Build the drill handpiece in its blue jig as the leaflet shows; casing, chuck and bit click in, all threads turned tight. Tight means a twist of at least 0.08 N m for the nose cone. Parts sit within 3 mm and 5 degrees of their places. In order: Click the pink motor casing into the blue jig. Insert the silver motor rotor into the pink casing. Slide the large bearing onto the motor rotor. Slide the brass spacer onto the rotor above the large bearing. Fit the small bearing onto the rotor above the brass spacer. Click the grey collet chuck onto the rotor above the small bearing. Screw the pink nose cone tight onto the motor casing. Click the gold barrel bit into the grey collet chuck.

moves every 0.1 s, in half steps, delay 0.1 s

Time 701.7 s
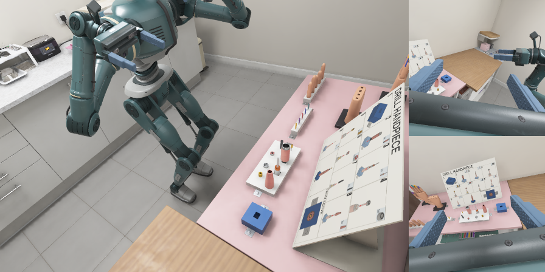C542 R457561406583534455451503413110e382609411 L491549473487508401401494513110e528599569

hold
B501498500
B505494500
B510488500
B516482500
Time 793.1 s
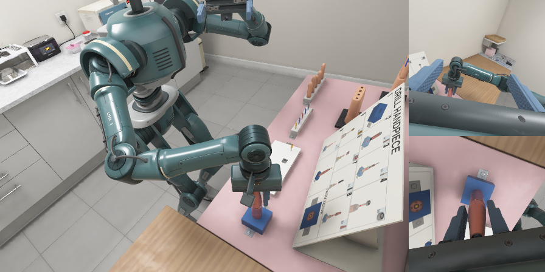C542 R513644346500600499400500497035e439601351 L505549416487508401401494513110e541599513

R500500500500392500500
R500500500500392500500
R500498500500392500500
R499500502500392500500
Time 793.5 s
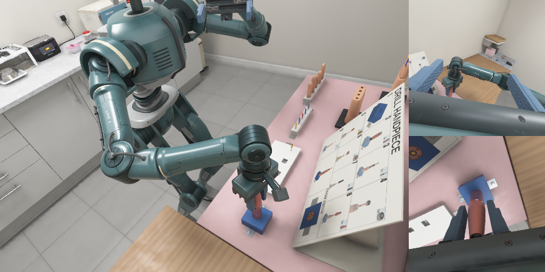C542 R513644346500600499433499426035e438598350 L505549416487508401401494513110e541599513

R500500500500392500500
R500500500500392500500
R500500500500394500500
R500500500500394500500
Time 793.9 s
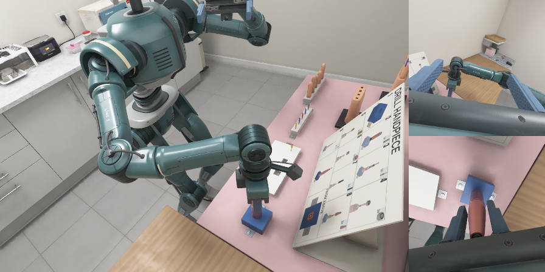C542 R513644346500600499507499400035e438596349 L505549416487508401401494513110e541599513

R500498500500392500500
R500498500500392500500
R500500500500392500500
R501500498500392500500
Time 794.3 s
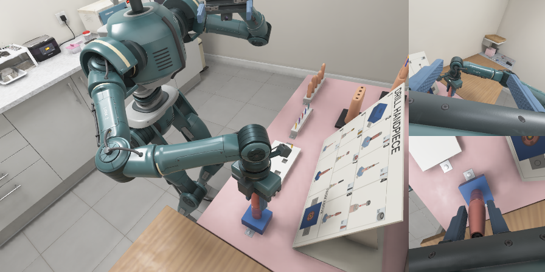C542 R513643346500600499576500436035e438594348 L505549416487508401401494513110e541599513

R501500498500392500500
R500500500500392500500
R500500500500392500500
R500498500500392500500
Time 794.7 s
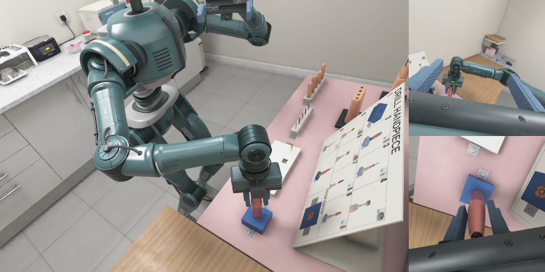C542 R513643346500600499599500511035e437592348 L505549416487508401401494513110e541599513

R500498500500400500500
R500500500499438502500
R500502500500478500500
R502500501500496500500
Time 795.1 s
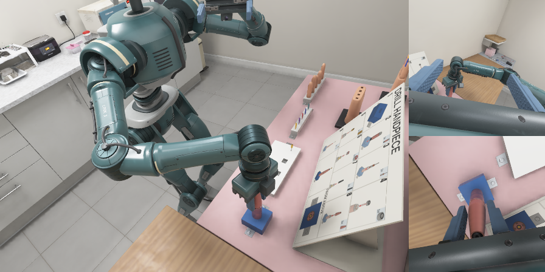C542 R513643346500600500571501570035e438591348 L505549416487508401401494513110e541599513

R500500500500500500465
hold
hold
hold
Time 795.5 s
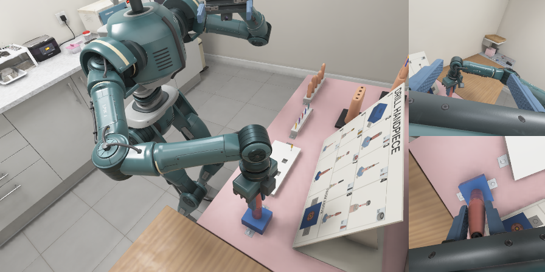C542 R513643346500600500570500571028e438591348 L505549416487508401401494513110e541599513

R500500500500508500500
R500500500500544500500
R500500500500584500500
R500500500500604500500
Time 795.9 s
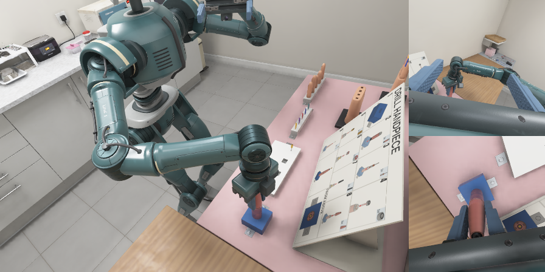C542 R513643346500600500579500561027e438591348 L505549416487508401401494513110e541599513

R500500500500608500500
R500500500500608500500
R500500500500608500500
R500500500500608500500
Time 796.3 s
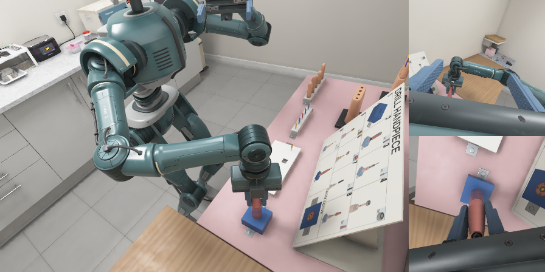C542 R513643346500600499599500487027e438592348 L505549416487508401401494513110e541599513

R500500500500608500500e500516504
R500500500500608500500
R500500500500610500500
R500500500500608500500
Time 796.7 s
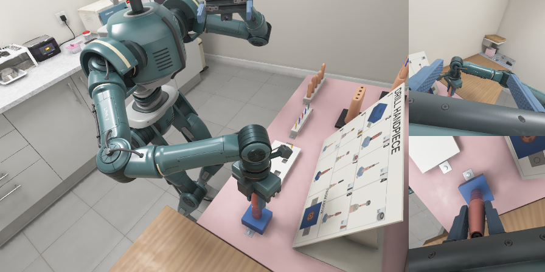C542 R513643346500600499559500419027e438595349 L505549416487508401401494513110e541599513

R500500500500608500500
R500500500500608500500
R500500500500608500500
R502502501500608500500
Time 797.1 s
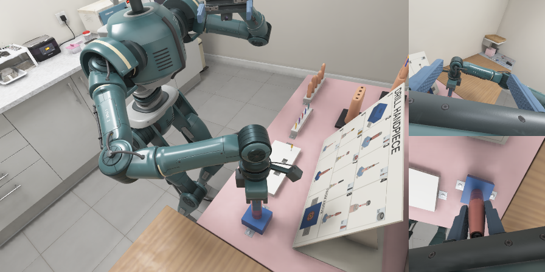C542 R513643346499600499483499401027e438597349 L505549416487508401401494513110e541599512

R502502501500608500500
R500502500498608499500
R500502500498608499500
R501502498500608500500
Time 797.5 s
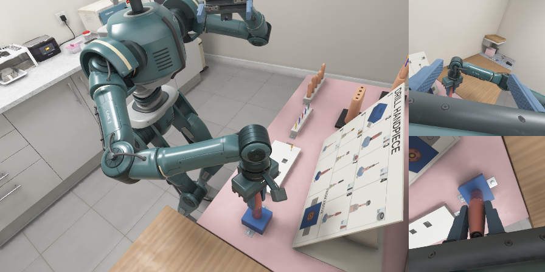C542 R513643346500600499417499444027e439599350 L505549416487508401401494513110e541599512

R501502498500608500500
R501502498500608500500
R501502498500608500500
R501502498498608499500e505520510
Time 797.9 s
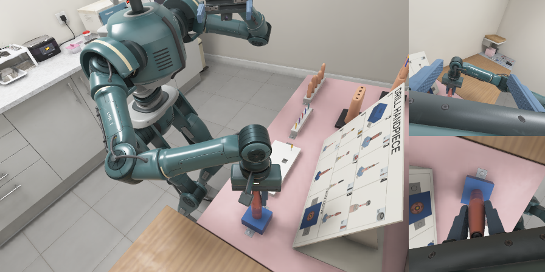C542 R513643346499600500402500521027e439601351 L505549416487508401401494513110e541599512

R501502498498608499500
R499502497500610500500
R499502497500602500500
R499502497498562499500
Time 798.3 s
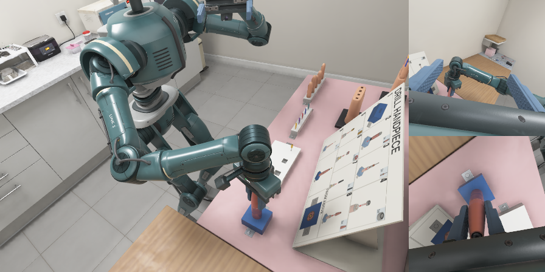C542 R514643346500600500448500585027e440605353 L505549416487508401401494513110e541599513

R499502497500524500500
hold
hold
R498502499498498499510
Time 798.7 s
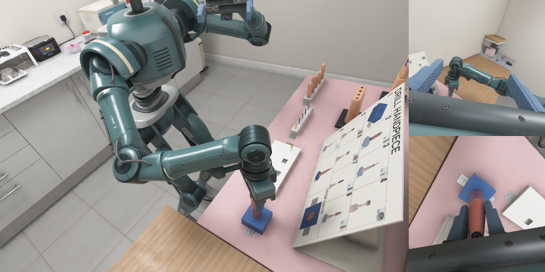C542 R514643346500600500474500597027e441606354 L505549416487508401401494513110e541599513

R498502499498498499508
hold
hold
R502500501500492500500
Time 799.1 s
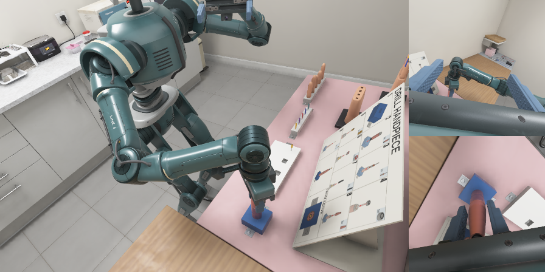C542 R513644346500600499474501596035e440606354 L505549416487508401401494513110e541599512

R502500501500456500500
R500498500500418500500
R500498500500400500500
R500500500500396500500
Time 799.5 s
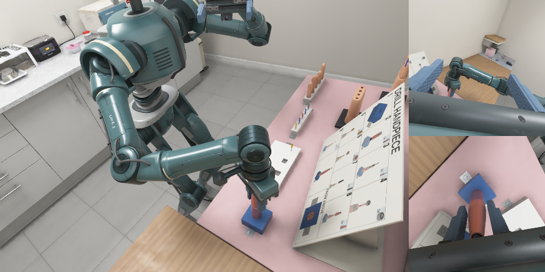C542 R513644346500600499445501583035e440605353 L505549416487508401401494513110e541599513

R500500500500394500500
R500498500500394500500
R501498503499394502500
R502500501500396500500
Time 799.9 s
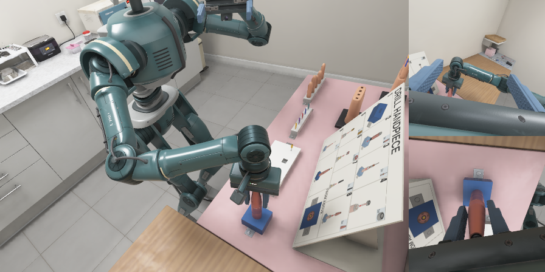C542 R513644346500600499402500520035e439602351 L505549416487508401401494513110e541599513

R500500500500396500500
R498500499500396500500
R500500500500394500500
R500500500500394500500
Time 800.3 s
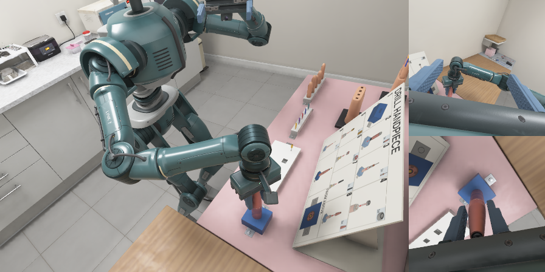C542 R513643346500600499416499445035e438599350 L505549416487508401401494513110e541599513

R500498500500394500500
R500498500500396500500
R500500500500396500500
R500500500500394500500
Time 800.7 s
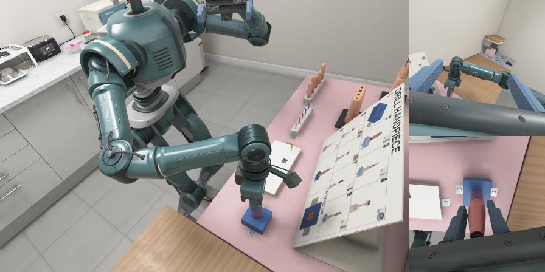C542 R513643346500600499480499402035e438597349 L505549416487508401401494513110e541599513

R498500499500396500500
R500500500500396500500
R500498500500394500500
R501498498500396500500
